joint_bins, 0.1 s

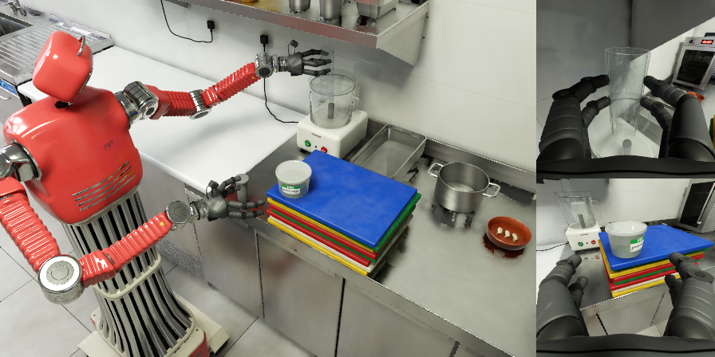R joints 68 13 -88 99 11 -18 146, 478 251 214, 32 93 -17, 94 -33 1, 122, tips 19 -70 146, 18 69 147, -18 69 147, -18 -69 147. L joints -23 53 65 99 -145 37 -74, 364 860 391, 74 67 -2, 67 -74 -2, 46, tips 18 32 146, 18 -30 146, -18 -31 146, -18 31 146. Torso joints 519. Camera 1183 -477 1117, -50 59 -64, 78 62 -4

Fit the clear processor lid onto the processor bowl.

128 128 128 128 128 128 128 247 128 128 128 128 128 128 128 128 128 128 128 128 128 128 127 128 128 127 128 62 128 128 128 128 128 128 128 128 128 128 128 128 128
